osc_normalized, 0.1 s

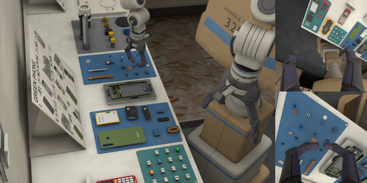R 84 -475 37, -1 0 -100, 5 100 0, 10, tips 0 -14 130, 0 13 131. L 386 136 417, 0 0 -100, 0 -100 0, 126, tips 0 75 146, 0 -74 147. Base. Camera 1002 403 1096, -53 -49 -69, -72 69 6

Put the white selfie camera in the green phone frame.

[-0.104, -0.043, -0.015, -0.001, 0.004, -0.164, 0.84, 0.000, 0.000, 0.000, 0.000, 0.000, 0.000, 0.000, 0.000, 0.000, 0.000, 0.000, 0.000, -1.00, 0.000, 0.000, 0.000, 0.000, 0.000, 0.000, 0.000, 0.000, 0.000]
